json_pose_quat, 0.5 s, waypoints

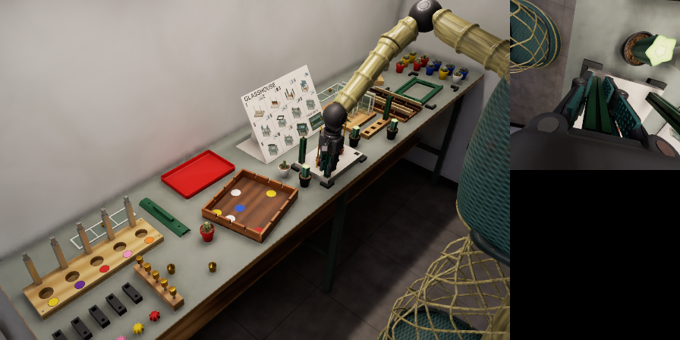R 652 35 78, 0 0 -100, 100 -2 0, 20. Base. Camera -73 1218 1134, 54 -57 -62, -73 -69 0
{"arm": {"position": [0.652, 0.035, 0.078], "rotation": [0.002, -0.715, -0.699, -0.001], "gripper": 0.020}, "base": [0.000, 0.000, 0.000]}

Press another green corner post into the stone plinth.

{"arm": {"position": [0.652, 0.035, 0.071], "rotation": [-0.002, -0.715, -0.699, 0.004], "gripper": 0.000}}
